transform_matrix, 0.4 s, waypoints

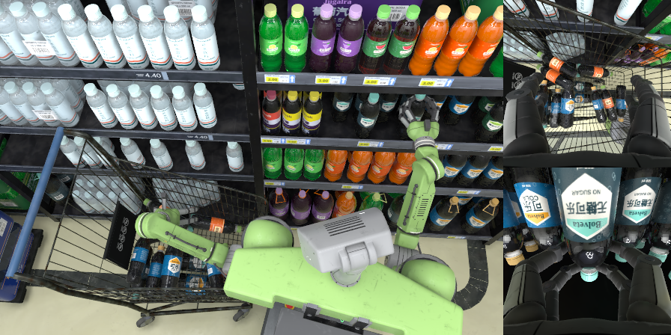R 715 -150 1227, 98 21 0, -21 98 0, 54, tips 19 -32 146, 18 38 146, -18 20 145, -18 -15 145. L 224 594 949, 50 5 -86, 20 -98 6, 126, tips 18 73 147, 18 -73 147, -18 -73 146, -18 73 146. Base. Camera -251 86 2432, 43 17 -88, 27 -96 -5
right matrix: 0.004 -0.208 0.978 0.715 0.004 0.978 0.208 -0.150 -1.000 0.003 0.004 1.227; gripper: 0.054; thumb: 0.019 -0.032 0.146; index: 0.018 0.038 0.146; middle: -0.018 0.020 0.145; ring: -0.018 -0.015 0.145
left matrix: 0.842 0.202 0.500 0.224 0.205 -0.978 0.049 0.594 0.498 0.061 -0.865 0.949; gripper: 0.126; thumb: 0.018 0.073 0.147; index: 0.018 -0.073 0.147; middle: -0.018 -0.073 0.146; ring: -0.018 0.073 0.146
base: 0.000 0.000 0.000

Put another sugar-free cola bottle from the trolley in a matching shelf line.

right matrix: 0.004 -0.208 0.978 0.714 0.003 0.978 0.208 -0.150 -1.000 0.002 0.005 1.221; gripper: 0.039; thumb: 0.019 0.003 0.131; index: 0.020 -0.012 0.124; middle: -0.016 -0.022 0.119; ring: -0.016 0.022 0.123
left matrix: 0.842 0.202 0.500 0.223 0.205 -0.977 0.048 0.594 0.499 0.062 -0.865 0.949; index: 0.018 -0.074 0.146; ring: -0.018 0.074 0.146
